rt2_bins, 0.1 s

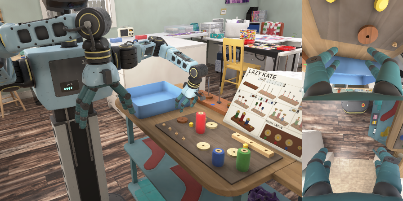R 508 -43 1154, 0 0 -100, 0 100 0, 112, tips 19 -66 131, 19 66 131, -19 66 131, -19 -66 131. L 132 522 898, -40 -5 -92, 16 -99 -1, 67, tips 18 41 131, 19 -42 131, -19 -41 131, -19 41 131. Base. Camera 1049 -229 1408, -80 48 -37, 53 85 -5

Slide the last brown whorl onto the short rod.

0 128 128 128 128 128 128 0 128 128 128 128 128 128 128 128 128 128 128 128 130 121 126 128 127 134 103 128 128 128 128 128 128 128 128 128 128 128 128 128 128 128
